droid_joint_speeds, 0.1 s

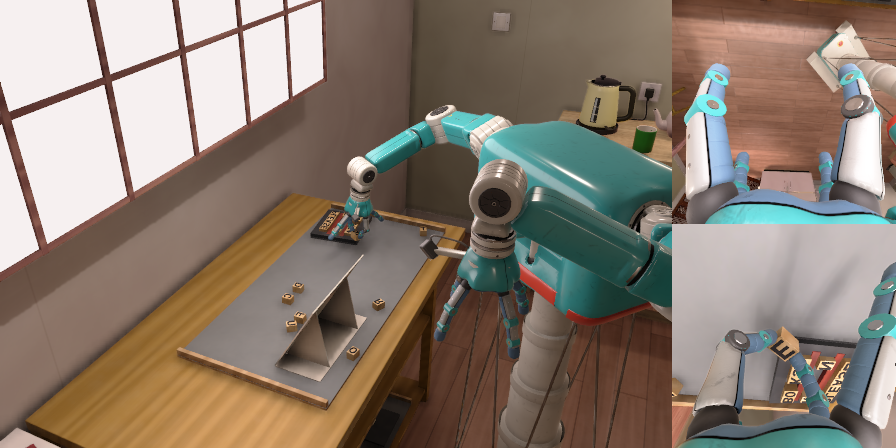R joints -28 76 5 106 67 -70 85, 245 -601 71, 4 -9 -99, 22 -97 10, 22, tips 0 -19 124, 99 0 106, 0 17 123, -98 0 106. L joints 94 68 -59 88 -74 112 -45, 464 318 461, 0 0 -100, 0 -100 0, 126, tips 0 73 123, 73 0 123, 0 -73 123, -73 0 123. Torso joints 529. Base. Camera 941 907 1043, -33 -80 -49, -92 39 -2

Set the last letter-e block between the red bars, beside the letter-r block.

[-0.11, 0.12, 0.10, -0.95, 0.52, 0.32, -2.06, 0.94, 0.000, 0.000, 0.000, 0.000, 0.000, 0.000, 0.000, 0.000, 0.000, 0.000, 0.000, 0.000, 0.00, 0.00, 0.00, -0.01, 0.00, 0.00, 0.00, 0.00, 0.000, 0.000, 0.000, 0.000, 0.000, 0.000, 0.000, 0.000, 0.000, 0.000, 0.000, 0.000, 0.000, 0.000, 0.000, 0.00]
